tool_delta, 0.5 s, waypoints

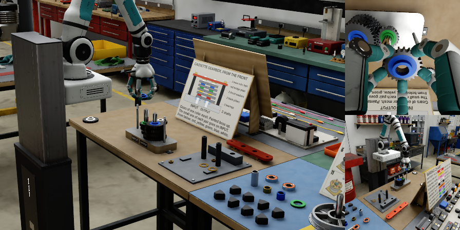R -123 624 2224, 0 100 2, 28 -2 96, 52, tips 0 -34 146, 32 -10 146, 20 27 146, -20 27 146, -32 -11 146. Base. Camera 817, 0 31 95, 100 -2 0

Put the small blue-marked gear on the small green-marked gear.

R474474527501499500485t500526487i466510481m479471480r521471480l533512481 B501500500
